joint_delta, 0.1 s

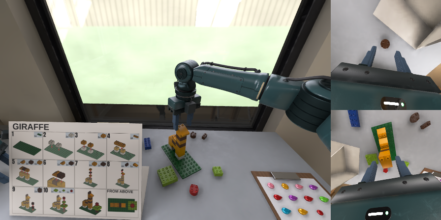R joints 100 13 -94 69 99 -91 25, 541 -45 933, 1 0 -100, 50 -87 0, 51. L joints 88 87 -99 77 104 -77 -78, 391 570 815, 9 -18 -98, -91 -41 0, 51. Torso joints 303. Base. Camera 119 4 1254, 85 4 -52, 4 -100 0

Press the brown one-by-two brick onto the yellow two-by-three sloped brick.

R519475515418501485425500 L499499500499500501500500 B500500500
